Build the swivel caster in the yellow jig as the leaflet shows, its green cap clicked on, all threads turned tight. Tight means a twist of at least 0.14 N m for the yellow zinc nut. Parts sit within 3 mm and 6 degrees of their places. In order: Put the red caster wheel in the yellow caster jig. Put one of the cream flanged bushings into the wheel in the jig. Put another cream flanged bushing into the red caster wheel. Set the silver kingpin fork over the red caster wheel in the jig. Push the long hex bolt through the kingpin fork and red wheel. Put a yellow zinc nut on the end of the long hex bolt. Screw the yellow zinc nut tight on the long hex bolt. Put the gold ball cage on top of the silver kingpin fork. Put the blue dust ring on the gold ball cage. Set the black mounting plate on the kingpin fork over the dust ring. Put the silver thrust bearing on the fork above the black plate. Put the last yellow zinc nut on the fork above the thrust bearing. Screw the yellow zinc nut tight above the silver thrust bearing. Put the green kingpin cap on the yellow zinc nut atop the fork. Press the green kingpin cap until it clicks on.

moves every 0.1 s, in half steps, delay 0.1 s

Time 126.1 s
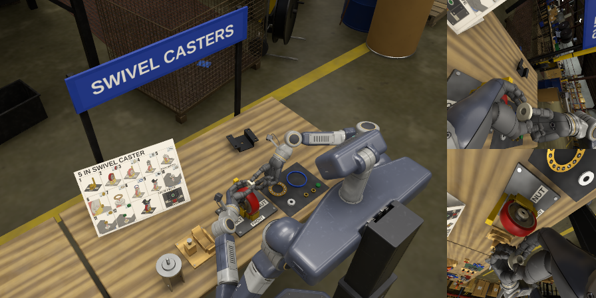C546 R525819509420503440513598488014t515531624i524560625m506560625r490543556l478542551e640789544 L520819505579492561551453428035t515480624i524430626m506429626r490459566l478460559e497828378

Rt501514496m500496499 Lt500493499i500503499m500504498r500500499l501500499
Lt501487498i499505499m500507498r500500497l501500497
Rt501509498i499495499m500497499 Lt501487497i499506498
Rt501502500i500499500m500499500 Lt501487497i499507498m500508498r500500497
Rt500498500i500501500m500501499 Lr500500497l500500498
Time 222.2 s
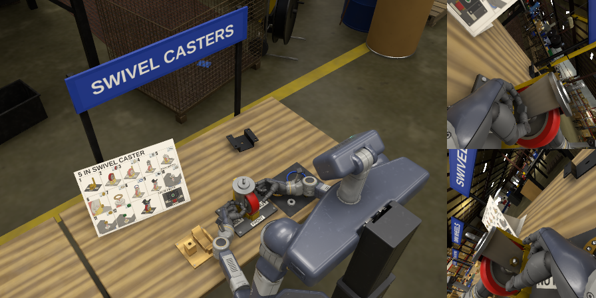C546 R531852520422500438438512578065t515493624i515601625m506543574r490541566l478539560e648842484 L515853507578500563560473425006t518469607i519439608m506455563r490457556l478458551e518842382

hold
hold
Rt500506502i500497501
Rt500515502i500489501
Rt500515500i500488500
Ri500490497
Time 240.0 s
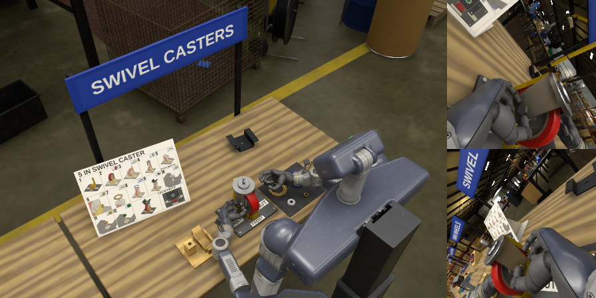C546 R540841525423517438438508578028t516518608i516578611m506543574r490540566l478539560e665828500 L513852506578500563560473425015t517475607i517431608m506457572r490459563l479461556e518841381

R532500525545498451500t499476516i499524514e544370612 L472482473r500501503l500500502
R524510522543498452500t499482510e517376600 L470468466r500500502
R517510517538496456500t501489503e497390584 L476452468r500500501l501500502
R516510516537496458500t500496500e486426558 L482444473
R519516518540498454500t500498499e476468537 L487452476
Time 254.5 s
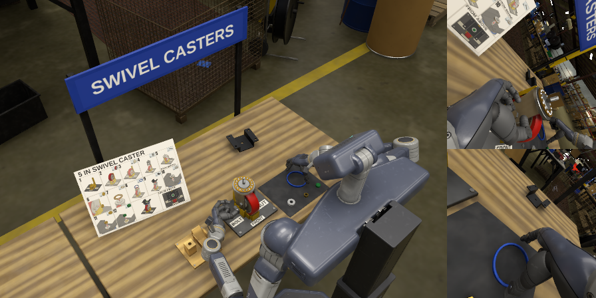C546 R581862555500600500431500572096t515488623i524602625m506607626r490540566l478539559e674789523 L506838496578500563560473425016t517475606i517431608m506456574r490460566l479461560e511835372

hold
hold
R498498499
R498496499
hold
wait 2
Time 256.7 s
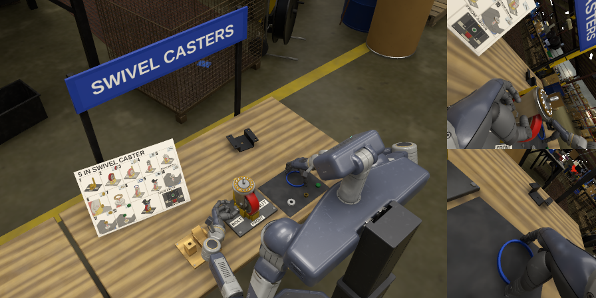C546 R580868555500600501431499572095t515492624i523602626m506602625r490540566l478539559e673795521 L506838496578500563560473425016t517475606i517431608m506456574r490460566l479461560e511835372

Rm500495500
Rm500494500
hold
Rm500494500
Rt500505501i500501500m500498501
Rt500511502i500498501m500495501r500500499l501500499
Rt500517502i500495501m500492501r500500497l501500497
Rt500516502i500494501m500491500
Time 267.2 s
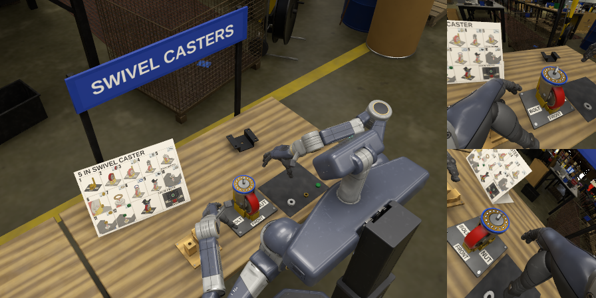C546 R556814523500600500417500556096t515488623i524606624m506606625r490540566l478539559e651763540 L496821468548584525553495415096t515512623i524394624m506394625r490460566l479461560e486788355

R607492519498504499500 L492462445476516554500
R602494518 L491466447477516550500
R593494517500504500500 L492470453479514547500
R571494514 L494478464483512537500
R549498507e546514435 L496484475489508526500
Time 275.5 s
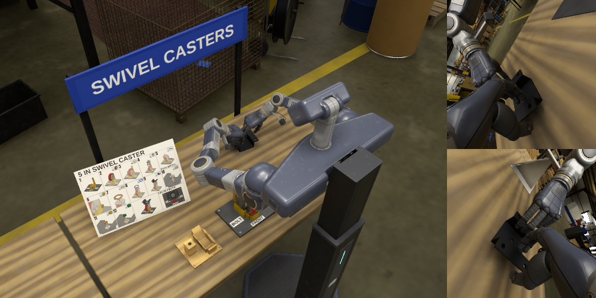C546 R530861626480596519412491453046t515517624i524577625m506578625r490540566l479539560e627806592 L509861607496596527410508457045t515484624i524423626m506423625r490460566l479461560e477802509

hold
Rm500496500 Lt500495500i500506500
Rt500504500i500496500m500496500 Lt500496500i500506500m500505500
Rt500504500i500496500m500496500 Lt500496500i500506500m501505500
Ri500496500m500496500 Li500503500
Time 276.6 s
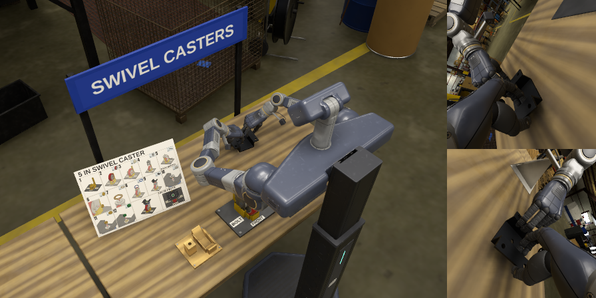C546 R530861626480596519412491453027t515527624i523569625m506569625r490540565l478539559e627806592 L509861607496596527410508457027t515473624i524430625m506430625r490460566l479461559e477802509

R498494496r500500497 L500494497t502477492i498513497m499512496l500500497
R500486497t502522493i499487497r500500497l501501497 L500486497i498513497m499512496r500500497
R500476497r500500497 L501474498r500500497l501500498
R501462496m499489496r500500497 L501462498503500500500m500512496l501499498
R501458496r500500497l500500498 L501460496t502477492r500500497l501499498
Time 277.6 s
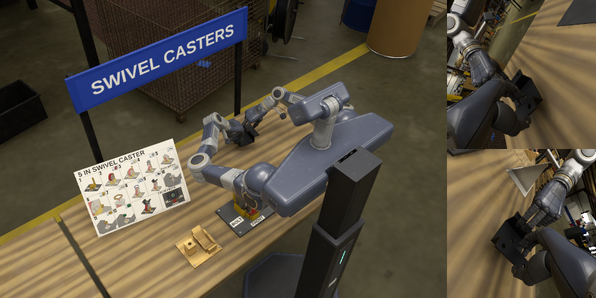C546 R529852626480596519412491453025t516527624i524568626m506566624r490541557l479541552e628802593 L509852607496596527410509458025t516472624i523432625m506432625r490459558l479460553e474797509

hold
Lt501477492r499499499l500499499
R501494496501500498500r500501499
R500494493e497490505
Lm499510496r500499499l500499499
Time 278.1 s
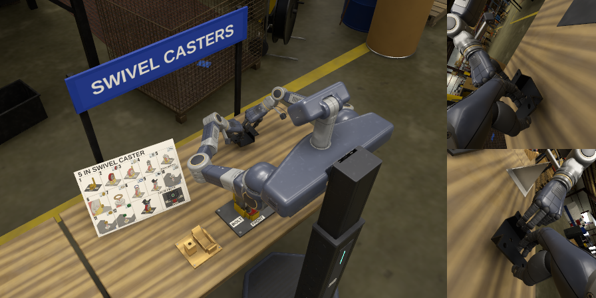C546 R530852626481596520412492453024t516528624i525568626m506566624r490542556l478542551e628802593 L509852607497596527410509458025t516472624i523432625m506433625r490458557l478459551e474797509

hold
hold
R499476484500498500500t501522493i497486496r500501499 L500478486i499512496m500507498r500499500
R495456472 L498458472502496501500
R490436461502496501500 L494438459502494504500
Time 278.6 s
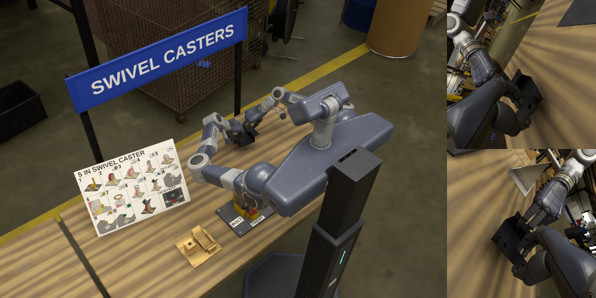C546 R529848623481596520412492453024t516527624i524568626m506565624r490543556l478542551e629800594 L508848605496596528410509456024t516473624i524432625m506434624r490457556l478458551e471796506

R489424453503494502500e506468509 L493426451500494503500e459464464
R488418450502494504500e506462512 L494420447500494503500e462456461
R488418450502494504500e502462511 L495418445500494503500e464456458
R488416448500492503500e498462510 L493418444502494504500e467454457
R488416448502492501500e495460511 L493418444503494502500e471452455
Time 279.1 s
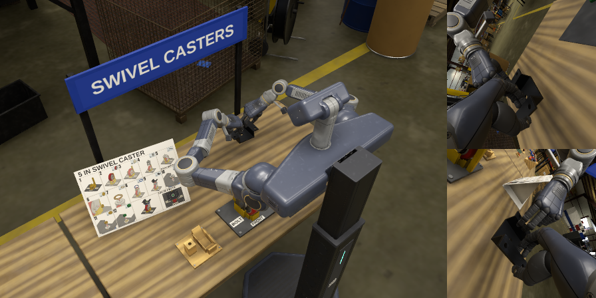C546 R526830612477595521415491448024t516527624i523568626m506565624r490543556l478542551e632790596 L506830592492595529413508452024t516473624i524432625m506434624r490457556l478458551e460784493

R486416446503494502500t501522493m500494498e492458511 L494418442502494501500e476452454
R486418444502494504500e490460510 L494418439500494503500t500476492e482454453
R486424439502492504500e489460509 L492422435500492503500e478456451
R484428435502492504500e484462508 L492428431502492504500e483460441
R483438427502490504500e480468508 L492440421502492504500e486466434
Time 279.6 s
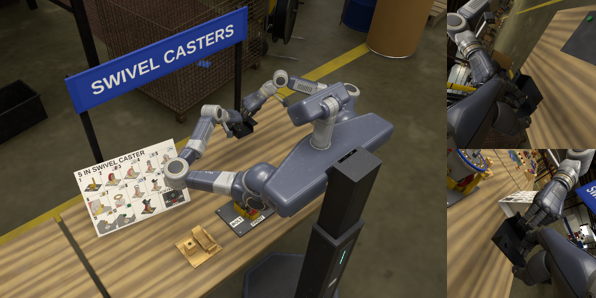C546 R522809598474594521419490442024t515527624i523568626m506565624r490543556l478542551e630779598 L504809577488594531416507446024t515473624i524432625m506434624r490457556l478458551e454772478

R482452421502490504500e477472508 L489452414502490504500e488470423
R480472420502490504500e475480507 L489474414502490504500e491484418
R483486427504490505500e475488507 L491488423502492504500e495494421
R486492444503492502500e479490505 L494492439502494504500m500506499e499498438
R492490463502496501500 L497492459500494503500e502496460
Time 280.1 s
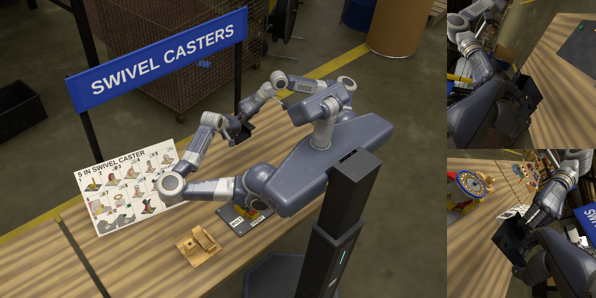C546 R517800578468592522425489435024t515527624i523568626m506565624r490543556l478542551e624773600 L501800555482593533420506440024t515473624i524432625m506434624r490457556l478458551e452768457

R498492479 L499494480e501496484
R500494493499498502500 Le500500500
hold
hold
hold
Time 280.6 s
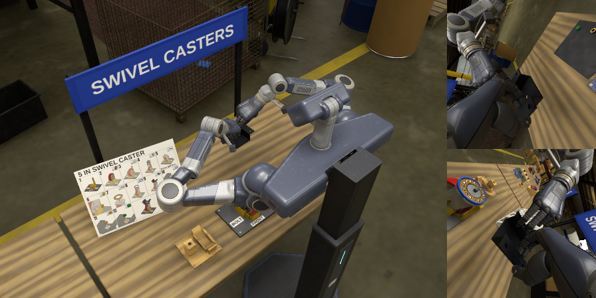C546 R516800574468592521426489434024t515527624i523568626m506565625r490543556l478542551e623772600 L500800552481593533422506438024t515473624i524432625m506435625r490457556l478458551e452768454

B493503500
B482509500
B470516500
B459521500
B451524500
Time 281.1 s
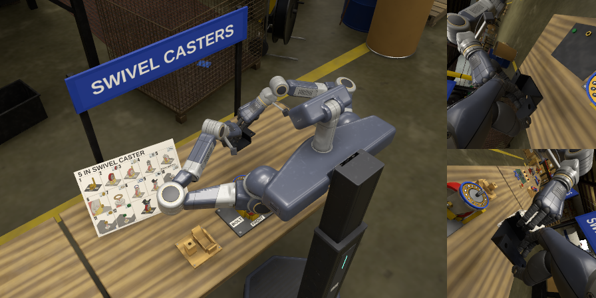C546 R519800562468592521426489434024t515527624i523568626m506565624r490543556l478542551e626772587 L503800539481593532422505438024t515473624i524432625m506435625r490457556l478458551e455768440

B447526500
B447527500
Lt499476492 B450525500
B456522500
B464518500
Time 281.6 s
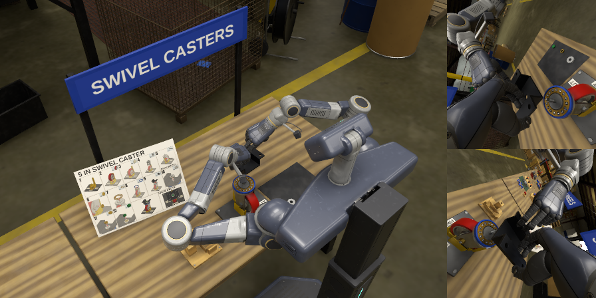C546 R525799532468592521426490434024t515527624i523568626m506565625r490543556l478542551e632772556 L509799509481593533422506438024t515473624i524432625m506435625r490457556l478458551e462768410

B474513500
B486507500
R504498505
hold
hold
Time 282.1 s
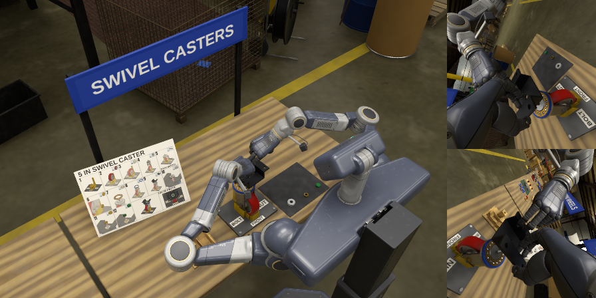C546 R527800522468592521426490434024t515527624i523568626m506565625r490543556l478542551e634773548 L511800499481593533422506438024t515473624i524432625m506434625r490457556l478458551e463768402

hold
R505492489502500501500t500523492m500495498
R505494493t501523493i499483495m500490496 L504498491t504488496i499508499m500508497
R502504501t501508498i500495499m500493498 L500502497t503496499i500504500m500507497
Ri500496499 Lt501513507i501496503m501500502r500503510l501503509
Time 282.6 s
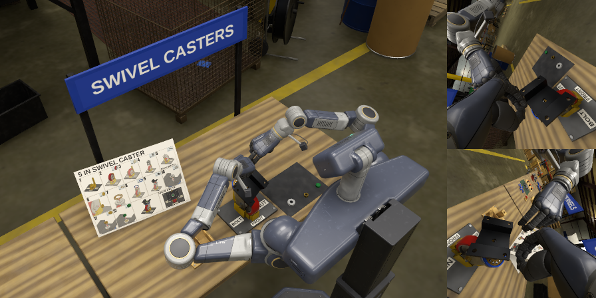C546 R527799522467592522426489434000t515547618i522556623m506558622r490543556l478542551e634772548 L512799499481593533421506438000t515451618i522443623m506442622r490457556l478458551e463768402

R500498500t502506498i499495499m500496499 L502500501t500511506i501498502m501499503
Rt502507497i499493498m500495499 Lt500509505i501499502m500500503
Rt501508497 Lt500499502i500503501m500503501
Ri499492498m500495499 Li500504500m500505500
Rt501509497 Lt500495500i500506500m500505500
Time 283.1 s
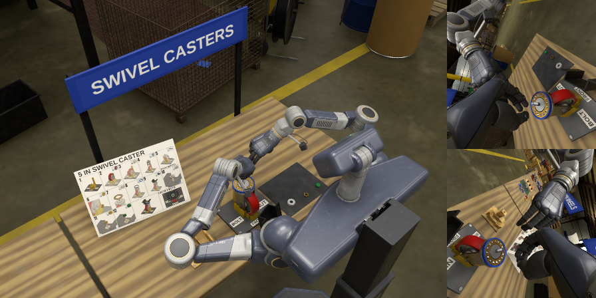C546 R527799522468592521426489434000t516548619i523555624m506554622r490543556l478542551e634772548 L512800499481593532421505438001t515460625i523443626m506445625r490460566l479461559e463768402

Rt502510496i499491497m500495498 Li500506500m500505500
Rt501510496i499492497m499494498 Lm500501500
Rt501510495 Lt501489496i499505497m500505497r500500499l500500499
Lt502480492i498508496m499509495r500500497l500500497
Lt503475489i497510495m499512494l501500497
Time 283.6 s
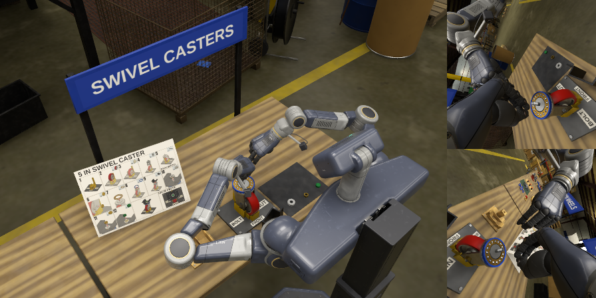C546 R527799522468592521426489434000t516548620i524554624m505552623r490543556l478542551e634772548 L512800499481593532421505438000t515456624i524448625m507448625r490460565l479461559e463768402

Lr500500497
Rt501509495 Lr500500497l501499497
Lt502480490i498510496m496508495
Ri499493498 Lt502481490i498509496r500500497
Rt501509495 Lt502480489i498510496r500500497l500500498
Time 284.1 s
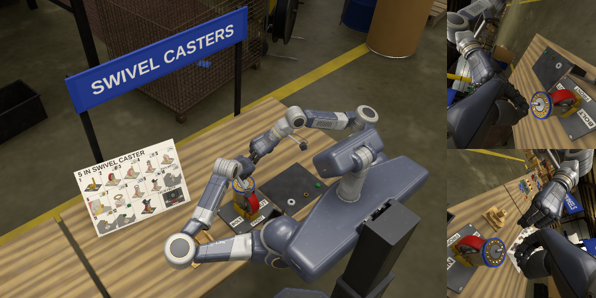C546 R527799522468592521426489434000t516548619i524554624m505552623r490543556l478542551e634772548 L512800499481593532421505438000t516453623i524447625m506450624r490460561l479460555e463768402

Rt498488504i501504502m501503503r500498507l501498506 Lt502485491i498508496m500506496l500500498
Rt498490504i501500502m501501503r500497510l501497509 Lt501495496i499505498m501501500r500499497l500500498
Rm501500503r500498509 Lt500504500i501500500m501496502r500499497l500499498
Ri500496501m500497501 Lr500499499l500499499 B498499502
Rt500500501 Lm500497502r499498501l500499501 B490494508
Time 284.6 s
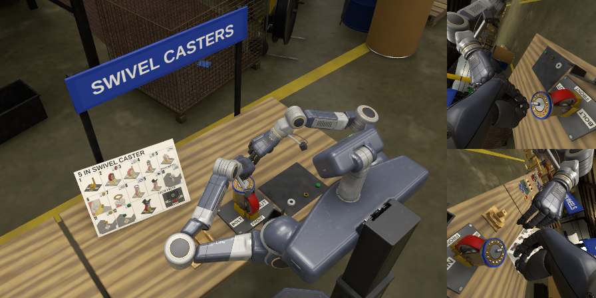C546 R527799522468592521426489434001t514538623i525555627m506553626r490540565l479539559e634772548 L512800499481593532422505438000t516454621i525446626m505451624r490459557l479460552e464768402

Ri499497499 Li499501500r499499502l500500502 B479486517
Rt501500500i499497499m500498499 Lr500500502l500500502 B469478527
Rt502509496i498495497m500494496r500500498l500501498 Lr500500502l500501502 B460472534
Rt503518492i498492496m499490494r500500497l501500497 B454468539
Rt503519492i498493496l501500497 Lr500500501 B451466542
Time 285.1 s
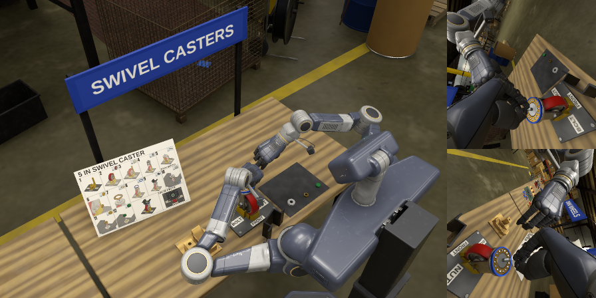C546 R537799510466592518432489427000t514540623i523547624m506549624r490541565l479539559e642772546 L523799486478593531428505431000t516455622i525446626m505449625r490458559l478460554e488768383

Rt502509497i499498499m500496498r500500497l501500497 Lm501500500 B451466543
Rt501499500i501504501m501501501r500500497 Lt499499501 B453467541
Ri501504501l500500497 Li499502499l501500500 B458470537
Rr500501497l500501498 Lm500501499 B465475531
Rr500501498 B474482523
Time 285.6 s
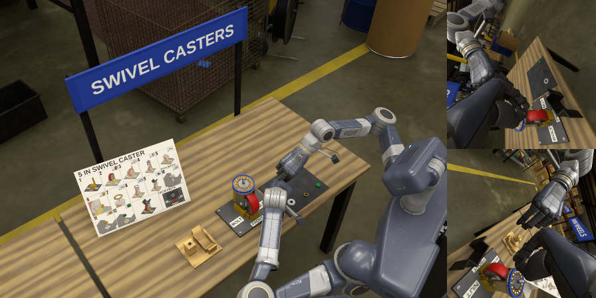C546 R555799493463592513444489418000t514538623i523546624m506549625r490540560l479539555e652772545 L546799468473593527439505421000t516455623i524446626m506448625r490459560l478460555e525768361

Rr500501500l500501500 B484490514
Lm500501500
hold
hold
hold
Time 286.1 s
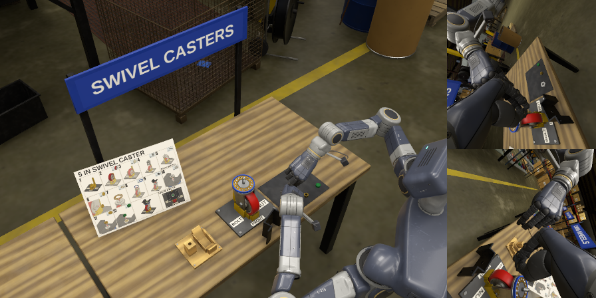C546 R558799490463592512447489416000t514538623i523546624m506549625r490541560l479540554e654772545 L550800464473593526442505419000t516455623i524446625m505448625r490459560l479460554e531768358

hold
hold
hold
hold
Rt501502500 Li499502499
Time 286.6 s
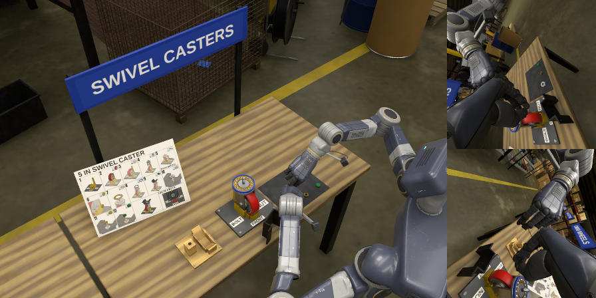C546 R559799490463592512447489416000t514538623i523546624m506549625r490541560l479540554e654772545 L550799464473593526442505419000t516455623i524446625m505449625r490459560l479460554e531768357

hold
R503500500497502500500t501501500i502506502r500500501l500500501 L502500499500498497500m500500499
R504504505487512493500t501496501i502509502m500507501r500500502l500500502 L496504498499488486500t499507501i500496500m500494500r500500502l500500502
R503510513474522487500t501489501i503517502m500516502r499500503 L486510496499476473500t499518501i501489501m500487501l500501503
R501516520462532482500t500485501i501519501m500519500r499501503l500500502 L478516495499468460500t499523501i501486500m500482501l501502503
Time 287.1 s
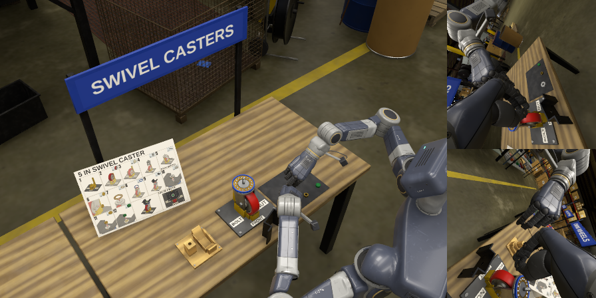C546 R559800491467594507442485420000t515537623i524550626m506552625r490541561l479540556e655774545 L549800464478595524448509415000t515457623i524445625m505446625r490459561l479460555e531770356

R502520524457538478500i500516499m500515500r500500502l500500502e520526499 L473520496498460450500i500487500r500500502l501501503e505530481
R503524526453540476500t500494500i498510498r500500502e526524500 L472522494497458446500t500509500r500500502l500500502e511526478
R504524527452542475500i499505499l500500502 L474522493496458447500m501497499r500500502e509532483
R506524526452542475500 L474524493496456447500r500500502e511532481
R506524526453542476500r500499501 L473524491497456446500l500500501
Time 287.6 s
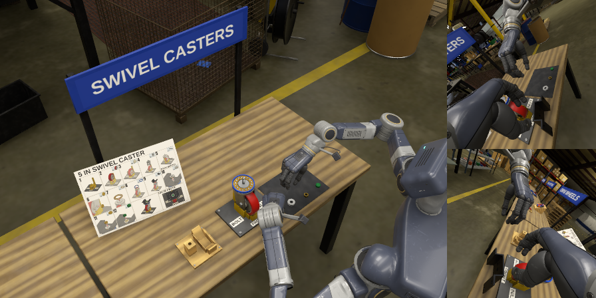C546 R560806497485595473413474457031t515524624i524570625m506570626r490541564l478540558e663782545 L543807462518596520492522403033t514478624i524430625m506429626r490459564l479461559e534779350

R504524527453542476500l501499501 L473524491499456447500t501499500m500501500r500501501
R506526526452542475500r500499501 L473526491497456448500m500501500r500501501
R507528525452542475500e528522493 L474526490496458447500e515522480
R507528525453542476500e529516492 L474526490497458446500e515518480
R507528525453542476500e529516492 L476528489497456448500
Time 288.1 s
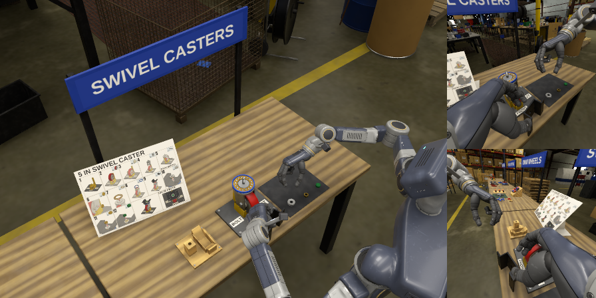C546 R561813503488577437401489506032t515523624i524570625m506570626r490540566l479539560e671789543 L537813461554578533542510410032t515477624i524430625m506430625r490460566l478461560e539787344

R509528524452542475500e527516492 L478528489497456448500
R509528524452540475500e527516492 L478528489497456446500
R509534521453542479500e530516489 L478534489499458447500
R511550520453542483500e536526484 L481548489501456450500
R511570514461538493500e537554473 L487568490508460463500
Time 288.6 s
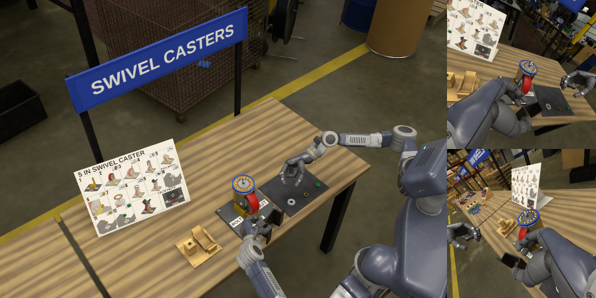C546 R563823509468542415414525545032t515523624i524570625m506570626r490540566l479539560e681794540 L530823459566543561574475438032t515477624i524430625m506430625r490460566l478461560e545792338

R511594501484526513500e538598449 L499594493518474491500
R511610488507514528500e532632418 L513612497522486515500
R507612479519504533500e517642394 L522612502524494530500
R499596473522500531500e499622390 L524598511522498531500
R488564466513500520500e487574426 L527566524515500522500
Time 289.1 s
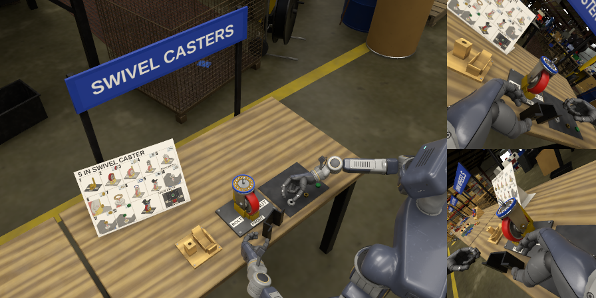C546 R563850507449534421417505555032t515523624i524570625m506570626r490540566l479539560e687827516 L532851460553533578583495445032t515477624i524430625m506430625r490460566l478461560e569826341

R484534467506500508500e485532466 L525534528
R491514482 L513512516501500504500
R498502494 L505502503
hold
hold
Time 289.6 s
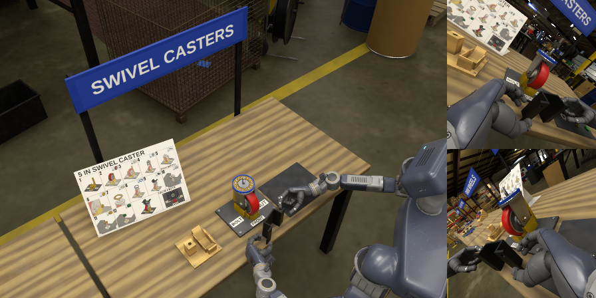C546 R561855502448534422417500555032t515523624i524570625m506570626r490540566l479539560e685831512 L535855464552534578583500445032t515477624i524430625m506430625r490460566l478461560e574831345

hold
hold
R501500502
R503500503
hold
hold
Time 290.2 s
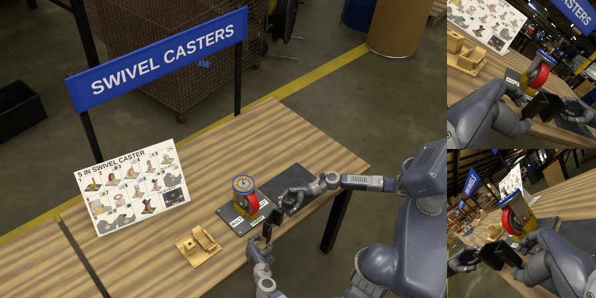C546 R561855503448534422417500555032t515523624i524570625m506570626r490540566l479539560e685831512 L535855464552534578583500445032t515477624i524430625m506430625r490460566l478461560e573831345

R496504488501502502500 L507504512500502500500
R488510476 L513510523
R486510476 L514510524500502500500
R489506480500502500500 L513506520
R492506483 L513506516
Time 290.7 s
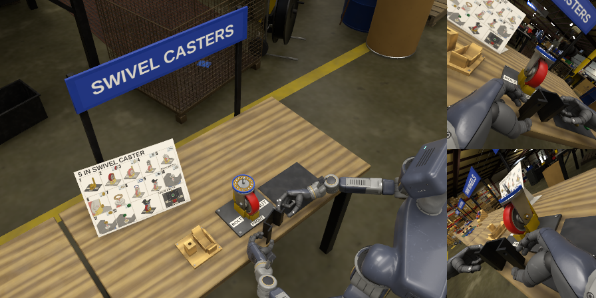C546 R558857499447534422417500556032t515523624i524570625m506570626r490540566l479539560e683833510 L537857468553534578582500443032t515477624i524430625m506430625r490460566l478461560e572833348

R493504485 L512506511
R495502491 L508502507
L504500502
hold
Rt500504500i500496500m500495500 Lt500497500i500504500m500504500
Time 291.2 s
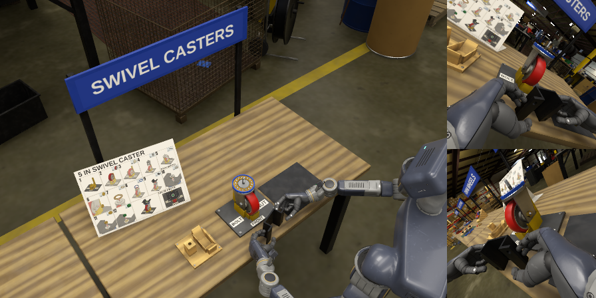C546 R557858496447534423418500557032t515523624i524570625m506570626r490540566l479539560e682834510 L539858471553534578583500444032t515477624i524430625m506430625r490460566l478461560e572834349

Ri500495500m500494500 Lt500496500i500505500m500505500
Rt500504500 Li500505500m500505500
Rt500504500i500495500m500494499 Lt500497500i500505500m500505500
Ri500495500m500494499 Lt500497500i500505500m500505500
Rt500503500i500495500m500495500 Li500505500m500505500
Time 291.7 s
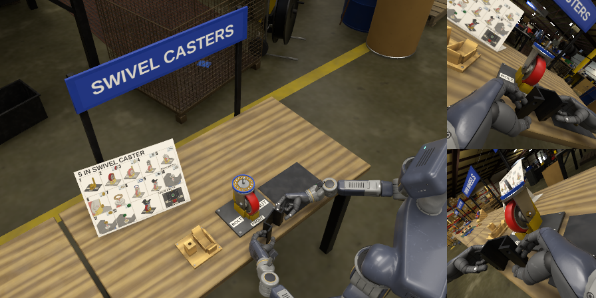C546 R557858497447534423418500557018t515529624i524563625m506561625r490540566l479539560e682834510 L539858471553534578583500444020t516472624i524437625m506437625r490460566l478461560e572834349

Rt500503500i500495500m500496500 Lt499497500i500505500m500505500
Rt500504500i500495500m500496500 Lt499497500i500505500m500505500
Rt500504500i500495500m500495500 Lt500496500i500506500m500505500
Rt500504500i500495500m500495500 Lt500496500i500506500m500505500
Rt500504500i500495500m500495500 Lt500496500i500506500m500505500
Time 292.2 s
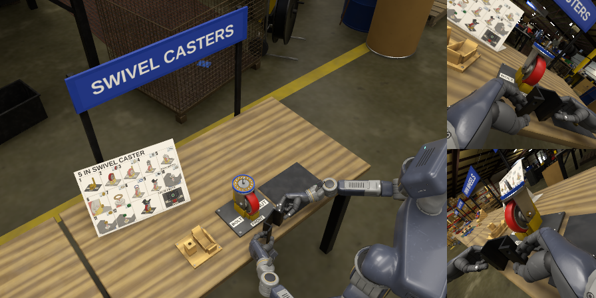C546 R557858497447534423418500557006t515534624i524556626m506555626r490540566l479539560e682834510 L539858471553534578583500444008t515468624i524445626m506444626r490460566l478461560e572834349

Rt500504500i500495500m500501500 Lt500496501i500504500m500505500
Rt500501500i499499500m500499500 Lt500496500i499500499m500500499
Rt501513495i498494497m499494496r500500499l500500499 Lt500495498i499505498m500503498
Rt503525489i497489494m499487493r500500497l500500497 Lt502482493i497510496m499509495r500500498l501499498
Rt504532484i496484492m499484491l501500497 Lt503472487i496517493m498515492r500500497
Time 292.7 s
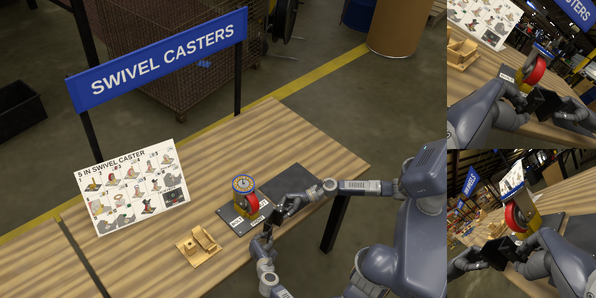C546 R557858496447534423418500557001t515537624i524553625m506553625r490540565l479539559e682834510 L539858471553534578582500443002t515465624i524448626m507448625r490460566l479461560e572834349

Rr500500497 Lt504469485i495517493m498515492l501500497
Rt504530485r500500497l501501497 Lt504468484m498515492r500500497l501500497
Ri500484493 L502496499500500500500m496513493r500500497
Rr500500497 Lr500500497l500500498
Rr500501497l500500498 Lr500500497l500500498
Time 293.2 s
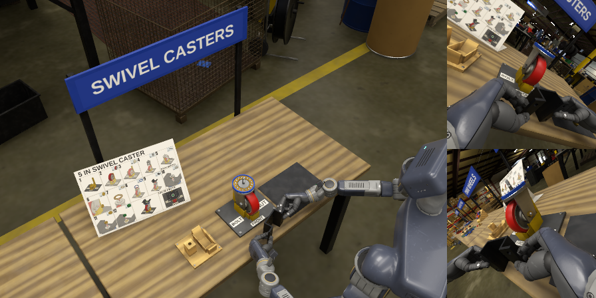C546 R557858496447534423418500557000t515538624i525552625m504552625r490540560l479540555e682834510 L539858470553534578583500444000t516465624i527450625m508450625r490460561l479461555e572833349

Rt503530485i495486493l500500498
Lt504467484i492515492r500499497l500499498
R504498499r500501498l500501498 L503496500
L504496502
Lr499499498l500499498
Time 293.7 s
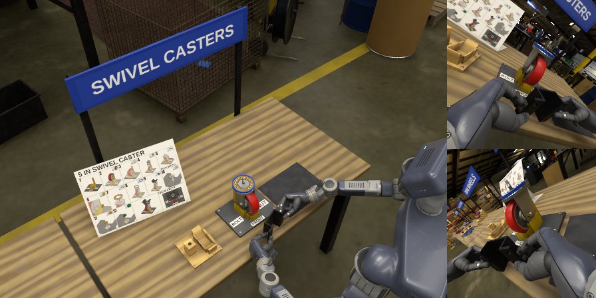C546 R557858496447534423418500557000t514538623i521552625m504552625r490542557l478541552e683834510 L539858471553534578583500444000t515465624i523450625m508450625r491459558l479460553e572833349

Ri498485493r499501499l500501499
hold
Lt505467484r500498499l500499499
R503494500 L502494499499500498500
R503486500499500498500 L502484499497500497500
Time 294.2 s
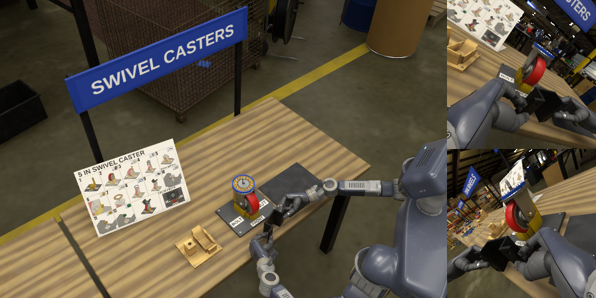C546 R557858496447534423418500557000t514538623i518553625m504552625r490542556l478542551e683834510 L539858471553534577583499444000t515465624i523449625m508450625r490457556l478458551e571833349

R501478502495500494500e499468544 L500478500495500494500
R502474499490500485500t503529486i502483493r500501500e494450566 L502474499491500489500
R502472499488500482500t501529486i502481491e488438574 L502472499489500483500
R502470499487500480500 L499470498487500477500i496521491
R499470498484498477500t498527487m501488493 L500472500486500476500e422420499
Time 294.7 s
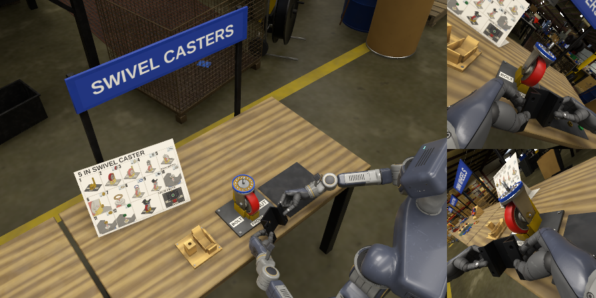C546 R557852497451534420419516556000t517539623i522555626m504550624r490543556l478542551e681820526 L539852471558534574581483444000t518464624i523447626m508451624r490457555l478458551e556820345

R499470498482498474500t497528486i497481491 L498472501482500474500e424414507
R500468500480500472500 L500472500480500472500e434418514
R499468498479500471500i496483492 L500470500482500471500t501468484i496519491e447426520
R497472500479500471500i495485493 L500472500481500469500
R498472501480500472500 L498474501481500469500
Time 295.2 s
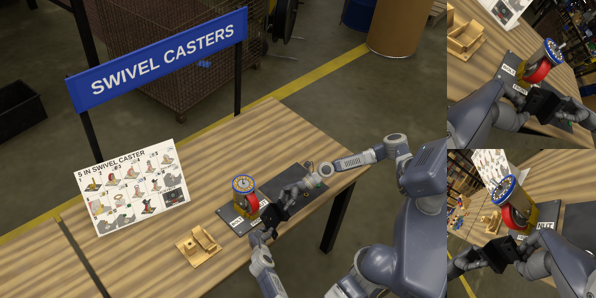C546 R556844497461531413428548550000t515538623i523554626m505551625r490543556l478542551e671798541 L539844471567530568572452451000t516464624i522448626m508450625r490457555l478458551e540798348

R498472501482500471500i497482492 L498474501481500469500
R498472501481500469500i495484493 L498474501481500469500
R498474501479500471500 L498474501482500471500
R497474500480500472500e465468508 L499474498480502472500
R497474500480500472500e464468506 L499474498479502471500
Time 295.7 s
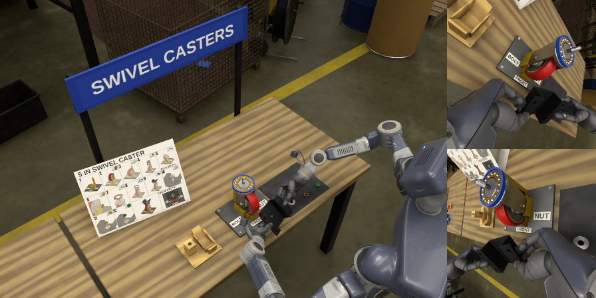C546 R556838497469524408446575538000t515538623i527553625m505552625r490543556l478542551e663786544 L538838471574522563554425463000t515464624i522448626m508450625r490457555l478458551e533787354

R498474501480500472500e464474503 L498474501481500469500i497517492m496514492
R498474501480500472500 L498476501481500469500
R498474501480500472500 L500476500482500471500e485478535
R498474501479500471500 L500474500482500471500
R500470500481500469500 L502470499481500469500
